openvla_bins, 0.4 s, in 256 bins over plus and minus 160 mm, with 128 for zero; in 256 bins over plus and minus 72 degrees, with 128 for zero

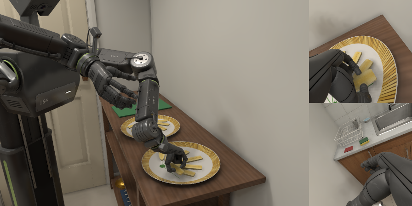R -54 -39 641, 90 33 29, 7 55 -83, 81, tips 13 -10 103, 18 89 104, 3 90 105, -11 90 102, -24 88 86. L 83 239 901, 15 97 17, -81 22 -55, 11, tips 14 -22 91, 15 -54 93, 5 -38 54, -8 -35 48, -18 -35 44. Base. Camera 1379, -3 -94 -33

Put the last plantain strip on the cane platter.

128 128 128 128 128 128 255 128 128 128 128 128 128 128 128 128 128 128 128 128 128 128 128 140 132 128 128 128 0 128 128 128 128 128 128 128 128 128 128 128 128 128 128 128 128 128 128
